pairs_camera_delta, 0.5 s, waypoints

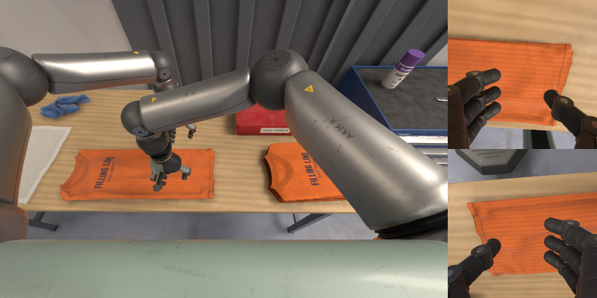R -178 99 650, -1 54 84, -100 -1 0, 52, tips 0 -36 145, 23 34 146, 0 34 146, -23 34 147. L -175 -56 751, 0 54 84, 100 0 0, 52, tips 0 35 145, 23 -34 147, 0 -34 147, -23 -34 146. Base. Head 0 57. Camera 1580, 0 -54 -84

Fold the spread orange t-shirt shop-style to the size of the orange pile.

R: position x=-3 y=+0 z=+1 rotation rx=-0.1 ry=+0.2 rz=-0.2 grip=+1 thumb thumb_x=+0 thumb_y=+0 thumb_z=+0 index index_x=+0 index_y=+0 index_z=+0 middle middle_x=+0 middle_y=+0 middle_z=+0 ring ring_x=+0 ring_y=+0 ring_z=+0 | L: position x=-3 y=+0 z=+1 rotation rx=+0.0 ry=+0.3 rz=-0.2 grip=+1 thumb thumb_x=+0 thumb_y=+0 thumb_z=+0 index index_x=+0 index_y=+0 index_z=+0 middle middle_x=+0 middle_y=+0 middle_z=+0 ring ring_x=+0 ring_y=+0 ring_z=+0 | base forward=+0 left=+1 turn_left=+0.0
